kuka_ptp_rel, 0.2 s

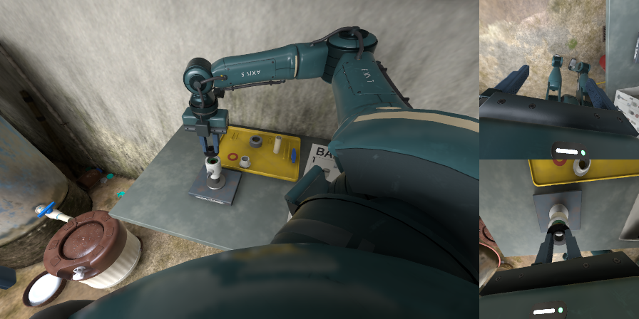R joints 102 60 -106 109 -86 83 -80, 433 -281 972, 0 0 -100, -79 -61 0, 24. L joints 101 49 -76 130 -70 102 -96, 313 163 1096, 0 0 -100, 0 -100 0, 110. Torso joints 412. Base. Head -45 46. Camera 86 -57 1341, 49 -49 -72, -71 -71 0

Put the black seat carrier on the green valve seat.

R: PTP_REL {A1 -2.51, A2 -0.24, A3 -0.84, A4 -0.43, A5 -2.04, A6 -2.49, A7 0.04}
R: GRIP(0.0)
